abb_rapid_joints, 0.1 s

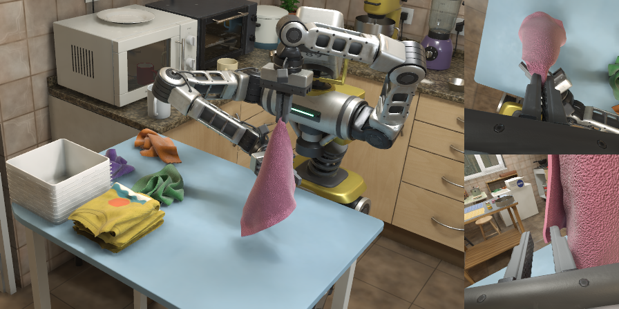R joints 102 23 -115 132 -23 -44 -63, 348 125 165, 41 91 -8, 91 -41 0, 23. L joints 150 20 -120 77 -36 101 59, 400 108 351, 0 0 -100, 20 -98 0, 4. Torso joints 393. Base. Camera 1507 774 906, -72 -52 -46, -61 79 6
T_ROB_R: MoveAbsJ [101.5,23.2,-115.3,132.4,-23.1,-44.3,-62.5], vmax, fine, tool0;
T_ROB_R: g_MoveTo 22.9;
T_ROB_L: MoveAbsJ [150.0,19.5,-119.7,77.0,-36.2,100.9,59.0], vmax, fine, tool0;
T_ROB_L: g_MoveTo 3.7;
Set_torso [393.4];
Set_base [0.0,0.0,0.0];

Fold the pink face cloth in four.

T_ROB_R: MoveAbsJ [102.0,19.6,-115.3,130.4,-20.9,-47.4,-62.3], vmax, fine, tool0;
T_ROB_L: MoveAbsJ [150.0,19.5,-119.7,76.8,-36.1,101.0,59.2], vmax, fine, tool0;
T_ROB_L: g_MoveTo 0.0;
Set_base [0.1,0.0,0.0];
